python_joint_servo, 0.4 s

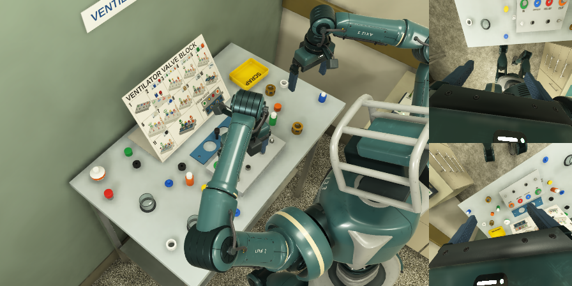R joints 150 23 -120 84 -37 97 -130, 403 -112 426, 0 0 -100, 0 100 0, 110. L joints -7 135 52 110 -32 102 -128, 279 216 431, 0 0 -100, 0 -100 0, 110. Torso joints 406. Base. Camera -147 587 1299, 48 -32 -82, -56 -83 -1
right.servo_j([2.626, 0.394, -2.087, 1.474, -0.640, 1.694, -2.263])
right.gripper.move(0.110)
left.servo_j([-0.123, 2.357, 0.916, 1.915, -0.567, 1.788, -2.239])
left.gripper.move(0.110)
torso.move(0.406)
base.move(0.000, 0.000, 0.000)

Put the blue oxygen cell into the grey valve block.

right.servo_j([2.631, 0.399, -2.086, 1.481, -0.640, 1.694, -2.260])
left.servo_j([-0.119, 2.357, 0.918, 1.918, -0.563, 1.789, -2.235])
base.move(0.072, 0.026, 0.027)
